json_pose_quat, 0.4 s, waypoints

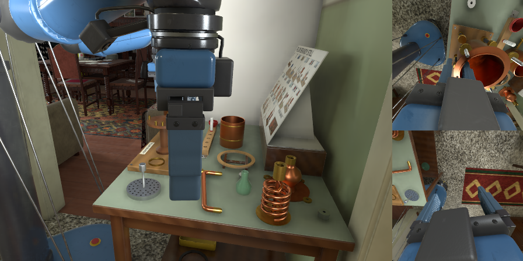R 477 -541 1040, 0 0 -100, 0 -100 0, 94. L 408 171 950, 3 -1 -100, 97 -24 3, 27. Base. Camera 473 -802 1176, 6 93 -35, 100 -6 2
{"right": {"position": [0.477, -0.541, 1.040], "rotation": [0.000, -1.000, 0.000, 0.000], "gripper": 0.094}, "left": {"position": [0.408, 0.171, 0.950], "rotation": [0.012, 0.788, 0.615, 0.010], "gripper": 0.027}, "base": [0.000, 0.000, 0.000]}

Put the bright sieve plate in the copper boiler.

{"right": {"position": [0.457, -0.471, 1.022], "rotation": [0.000, -0.999, 0.000, -0.042], "gripper": 0.054}, "left": {"position": [0.395, 0.193, 1.004], "rotation": [0.011, 0.812, 0.583, 0.012]}}
